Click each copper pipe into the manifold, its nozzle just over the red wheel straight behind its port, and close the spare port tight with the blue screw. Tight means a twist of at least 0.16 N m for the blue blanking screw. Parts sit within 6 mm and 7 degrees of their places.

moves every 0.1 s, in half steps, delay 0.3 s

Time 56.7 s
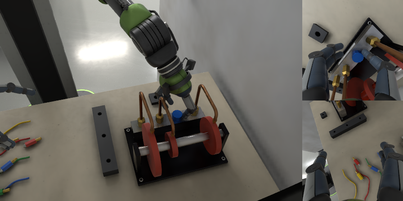C550 R423628346568573501490511401126t500425646i512574647m488574647e348573406 L521646366509600503574495432045t500532646i512470647m488470646e456572447

Lt500504502i500493503m500503500
Lt500507503i500496505m500501500
Lt500508503i500497504m500501499
Li500503501
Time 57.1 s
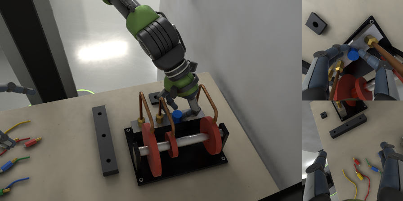C550 R424628346568573501490511401126t500425646i512574647m488574647e348573406 L523647364501600501583500445025t500520643i512487642m488469647e460569442

Li500505500m500502499
Li500505500m500501499
Li500505500m500501499
Lt500491497i500507497m500508498
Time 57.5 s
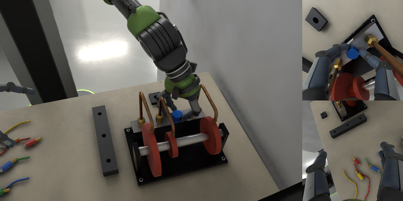C550 R423628346568573501490511401126t500425646i512574647m488574647e348573405 L523646363500600501585501448035t500525645i512483647m488463647e461569441

Lt500480493i500515494m500516497
Lt500473488i500521490m500522495
Lt500478490m500517496
Lt500477490i500525489m500513497
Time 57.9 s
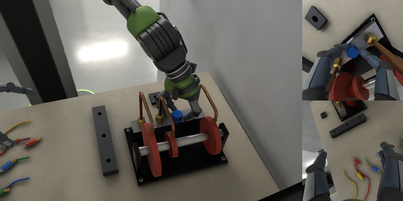C550 R423628346568573501490511401126t500425646i512574647m488574647e348573405 L522646363500600501586501448036t500526645i512484647m488462647e461569441

Li500527489m500508499
hold
hold
L497498500499506498500
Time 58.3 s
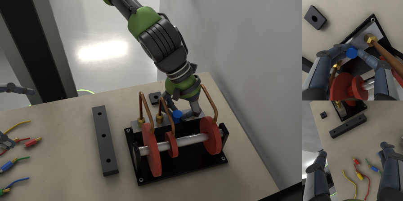C550 R423628346568573501490511401126t500425646i512574647m488574647e348573406 L523646363499600501586501449019t500518643i512485646m488480644e461569441

L497498500497520500500
L497498500497532500500
L497498500497540500500
L497498500499536498500
L497498500499524498500
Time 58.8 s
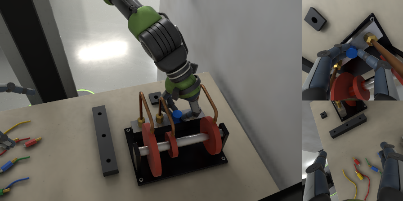C550 R423628346568573501490511401126t500425646i512574647m488574647e348573406 L523646363499600501583501444019t500519643i512485647m488480644e461569441

hold
hold
hold
hold
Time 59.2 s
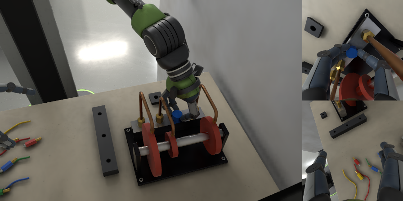C550 R423628346568573501490511401126t500425646i512574647m488574647e348573406 L523646362499600501572501431019t500519643i512485647m488480644e461569442

L496496501t500488496i500514495m500504499
Lt500501500i500501500m500501500
Lt500501500i500499500m500498500
L496496501497496500500t500502500i500497500m500497500
L498496501497474500500t500503500i500496500m500496500
L498498501499452498500t500503501i500502499m500500502
L498498501500454500500i500502499
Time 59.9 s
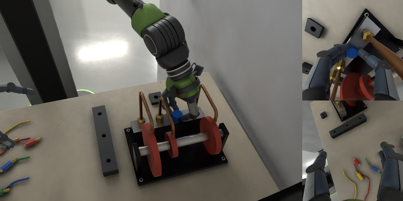C550 R423628346568573501490511401126t500425646i512574647m488574647e348573406 L523646362500600501571501430022t500521644i512484647m488479644e461569443

L498500501t500503501i500502499m500501502
L498500501500488500500m500503501
Lm500504501
Lm500505500
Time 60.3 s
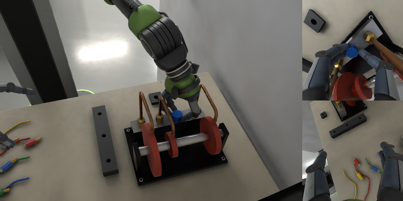C550 R423628346568573501490511401126t500425646i512574647m488574647e348573406 L523646362500600500583500444027t500524645i512482647m488477646e460569442

Lm500505500
Lt500491498i500507498m500507498
L500500500500502500500t500481493i500515494m500515494
L500500500500514500500t500474489i500521491m500521491
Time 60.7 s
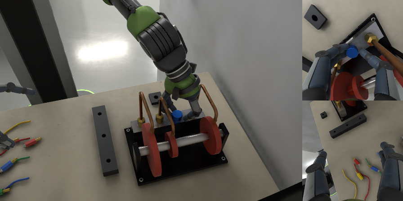C550 R423628346568573501490511401126t500425646i512574647m488574647e348573406 L523646362499600500586500449028t500526645i512482647m488479647e460569441

L500498500499526498500
L500496500499538498500t500478490i500521491m500521491
L500496500499540498500t500478491
L500496500499530498500m500520492
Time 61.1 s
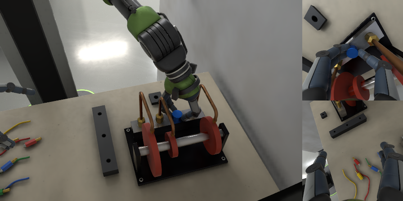C550 R423628346568573501490511401126t500425646i512574647m488574647e348573406 L522646362499600500584501446020t500520643i512484646m488482646e461569441

hold
hold
hold
hold
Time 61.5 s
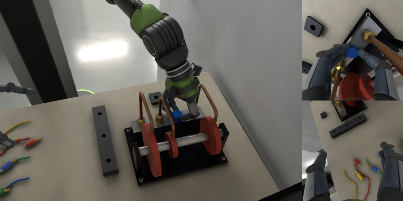C550 R423628346568573501490511401126t500425646i512574647m488574647e348573406 L522646362500600500573500431019t500520643i512485646m488482646e461569443

L500496500500502500500t500483493i500516494m500516494
L498494501t500494498i500506498m500505498
Lt500501500i500499500m500499500
L498494501500498500500t500502500i500498500m500498500
L498496501500474500500t500503500i500497500m500497500
L498496501500452500500t500499500i500503499m500503499
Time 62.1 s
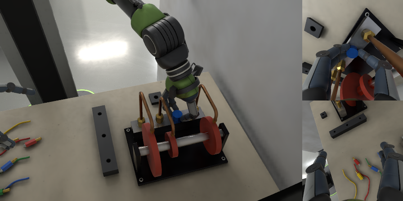C550 R423628346568573501490511401126t500425646i512574647m488574647e348573406 L523646362500600500571501430020t500521644i512484646m488482646e461569443

L498498501499454498500t500489498i500511497m500511497
L498502501499470498500t500481494i500517494m500517494
Lt500486495i500513495m500514495
Lt500484494i500514495m500516495
